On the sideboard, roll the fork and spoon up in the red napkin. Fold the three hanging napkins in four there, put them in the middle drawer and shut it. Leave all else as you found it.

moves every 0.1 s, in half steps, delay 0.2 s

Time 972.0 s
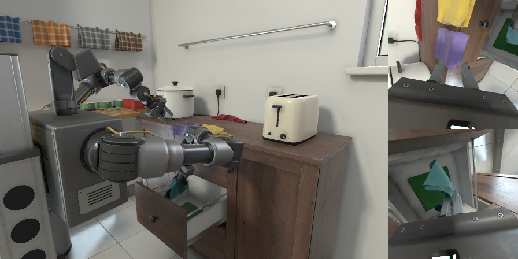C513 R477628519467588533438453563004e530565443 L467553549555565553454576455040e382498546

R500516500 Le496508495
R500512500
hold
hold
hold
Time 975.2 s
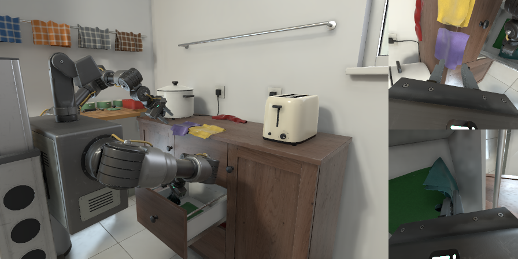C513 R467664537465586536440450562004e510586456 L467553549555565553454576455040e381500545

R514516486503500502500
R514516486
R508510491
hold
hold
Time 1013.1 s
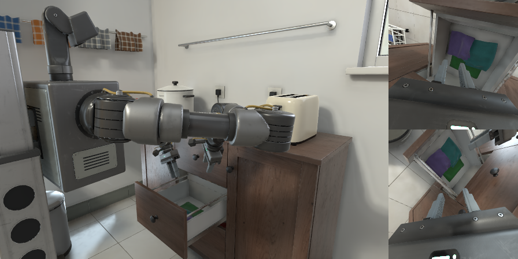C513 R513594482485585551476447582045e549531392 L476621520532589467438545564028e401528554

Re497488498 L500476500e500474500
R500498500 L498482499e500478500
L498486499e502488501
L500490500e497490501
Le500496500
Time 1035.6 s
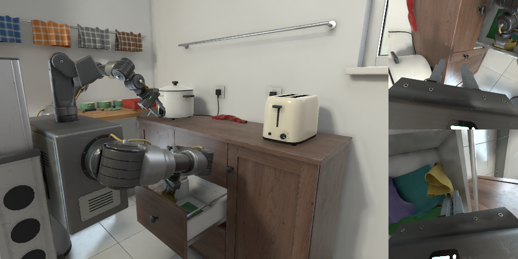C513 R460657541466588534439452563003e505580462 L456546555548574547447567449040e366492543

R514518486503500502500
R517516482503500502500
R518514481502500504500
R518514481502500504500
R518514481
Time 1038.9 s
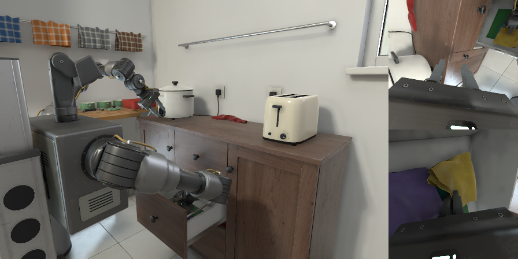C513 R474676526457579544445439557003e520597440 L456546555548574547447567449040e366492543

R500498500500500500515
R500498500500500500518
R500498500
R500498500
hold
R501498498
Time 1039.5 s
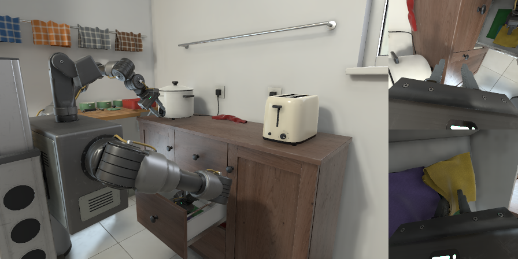C513 R474676526457579544445439557021e520597440 L455546555548574547447567449040e366492543

R504496498
R505494496498500499500
R507490493497500498500
R509484489498500496500
R513480487498500496500
R514478486497500498500
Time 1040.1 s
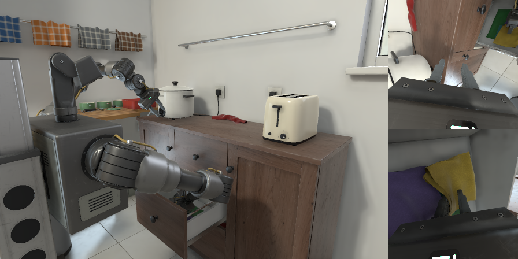C513 R475674525458580543445440557021e521596439 L455546555548574547447567449040e366492543

R514476486
R513476484497498498503
R511472483494500494500
R508468484491500492505e514462507
R507462483491500492500
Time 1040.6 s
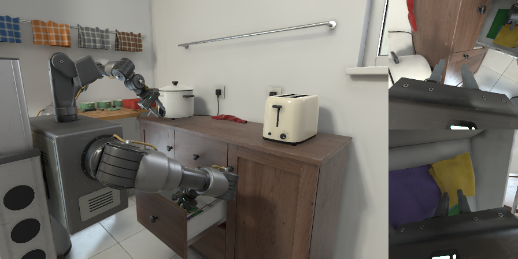C513 R479668521460582541443443559021e526590437 L456546555548574547447567449040e366492543

R503456481491500492507
R503450478491500492500
R502452479491498492500
R501470488
hold
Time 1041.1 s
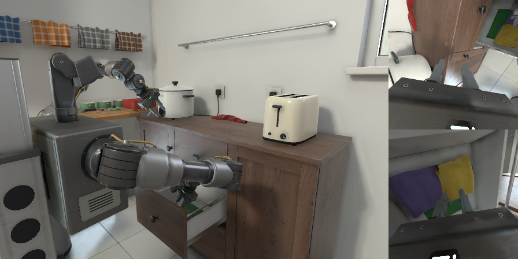C513 R480657516467588535439452563028e529581438 L456546555548574547447567449040e366492543

R501500498
hold
hold
hold
hold
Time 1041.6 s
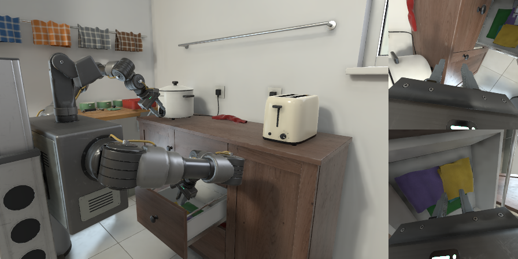C513 R481654514468589533438454563028e530578438 L455546555548574547447567449040e366492543

R499492502e498492503 L500492500e500492500
R499480502e498480503 L500480500e500480500
R500468500e499466502 L500468500e500468500
R499458497e500458500 L499458497e501460498
R501448498e502452501 L499448497e499454497
R500448500e502452501 L500448500e499454497
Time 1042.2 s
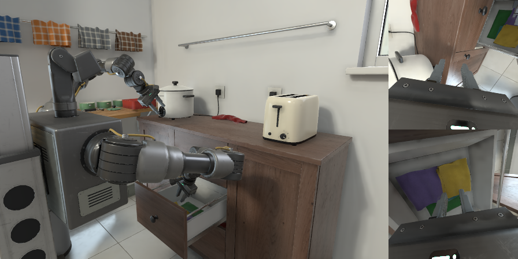C513 R481648514468589533438454563028e530574439 L456541555548574547447567449040e366488543

R500452500e499456502 L500454500e500456500
R498456499e499458502 L500456500e500456500
R500456500e499456502 L500456500e500456500
R500458500e499458502 L500458500e500458500
R500460500e499458502 L500458500e500458500
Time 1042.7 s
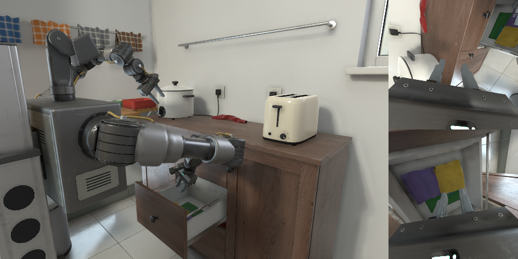C513 R481634514468589533438454563028e530559439 L456526555548574547447567449040e365474542

R500458500e499458502 L500458500e500458500
R500456500e499458502 L500456500e500458500
R500458500e499458502 L500458500e500458500
R500460500e499460502 L498460499e500458500
R500462500e499460502 L500462500e502460501
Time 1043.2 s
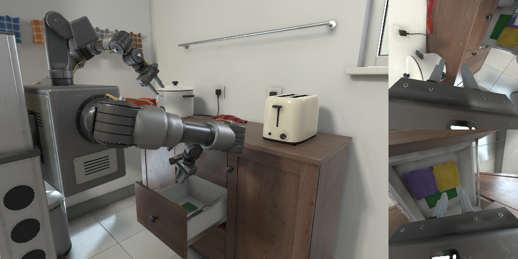C513 R481624514468589533438454563028e530550439 L456516555548574547447567449040e365464542

R500468500e497464501 L500468500e502462504
R500480500e497476501 L500480500e502474504
hold
hold
hold
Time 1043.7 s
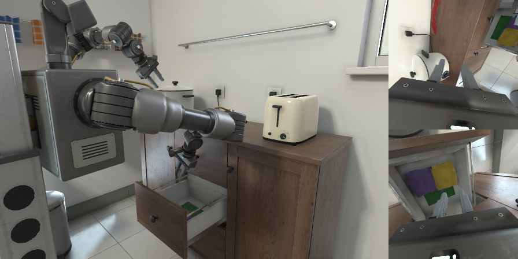C513 R481616514468589533437454563028e530540439 L455508555548574547447567449040e366454543

hold
hold
R488498490505512503497
R474496481512522508493
R467498474516526508500
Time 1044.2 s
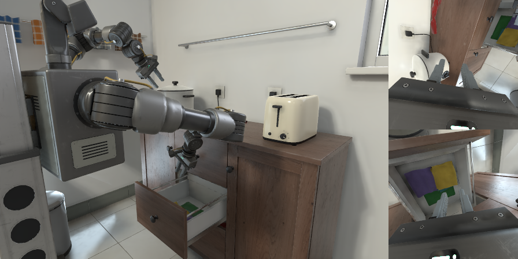C513 R480616514468589533438454564028e530540439 L455508555548574547447567449040e366455543

R468496476516526508491
R467498478515526510500
R468498479515526510497
R469500475516526508500
R470498476518526509496
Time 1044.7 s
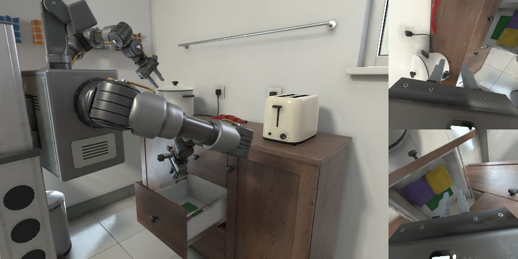C513 R472616508472581552459441569015e533550427 L456508555548574547447567449040e366455543

R469498477518526509500
R469500477516526508500
R467502474516526505500
R465502472515526503497
R467504474513524502500
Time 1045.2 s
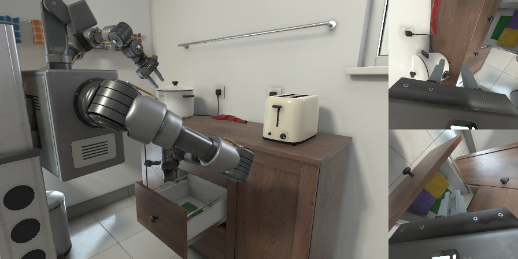C513 R464615502481570569480428567012e531564416 L456508555548574547447567449040e366455543

R468506479512522501500
R468508479512520501500e416600435
R474508478510518499500e393604434
R480510480510518499500e377598440
R482514481511520498503e366586450
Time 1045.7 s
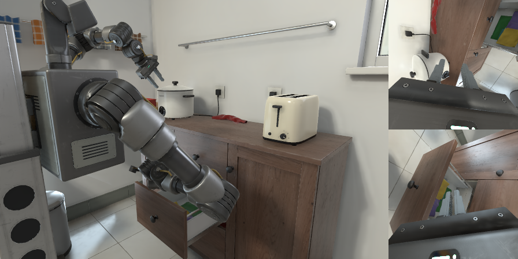C513 R455617495495562578495421562007e517586402 L456508555548574547447567449040e366455543

R480520480513524499503e357574456
R482524481514528497493e365554461
R486526486514530497500e383538471
R492528490512528496500e413522479
R496540495511520495500e451512487
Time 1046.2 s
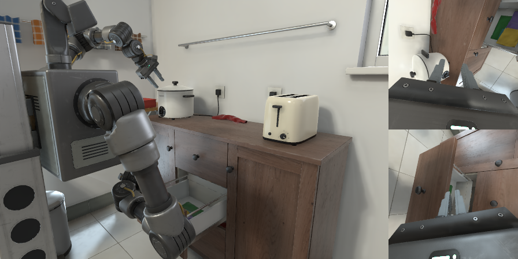C513 R449622489511554583507416554009e485606388 L456508555548574547447567449040e366455543

R499554502508514496500e481504492
R501568503506510499500e491502496
R502572501506510499500e491502496
R503562499506510499500
R502546501503508499500
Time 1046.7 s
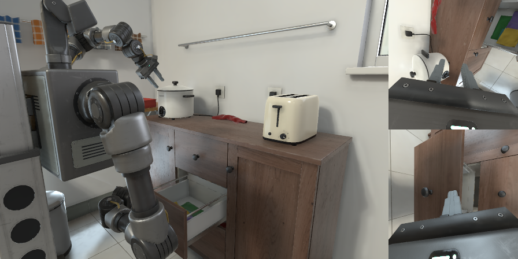C513 R449636489525548584513412546000e473609385 L456508555548574547447567449040e366454543

R502528504
R506516506500500500500
R511508509
R511504509
R507500507
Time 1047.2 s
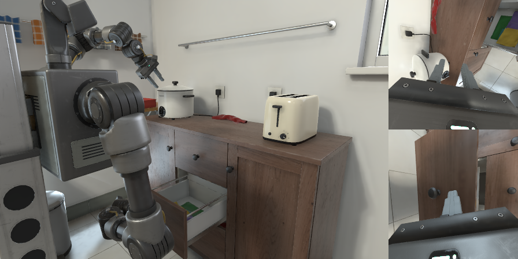C513 R450645490529546584515411543000e470609385 L455508555548574547447567449040e366455543

hold
hold
R502500501
R504500505
R509500508
R511498512
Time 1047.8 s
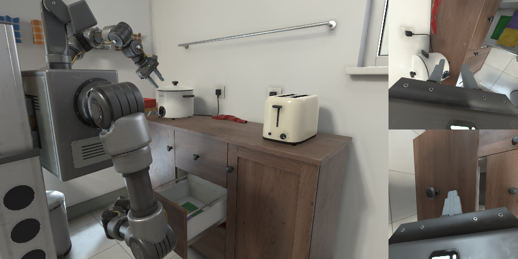C513 R451645491529546584515411543000e472609386 L456508555548574547447567449040e366455543

R516500515
R518500519
R527500525
R534500532
R538500537
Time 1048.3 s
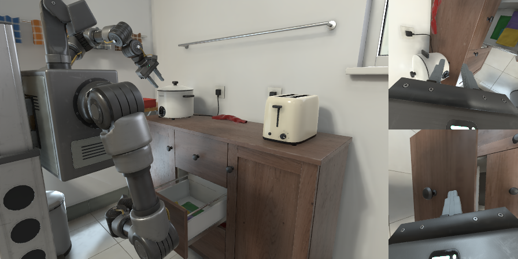C513 R454645494529546584515411543000e474609388 L455508555548574547447567449040e366455543

R538500537
R538500537e527492528
R541500539e529490529
R545500541e526490529
R545500541e525488528
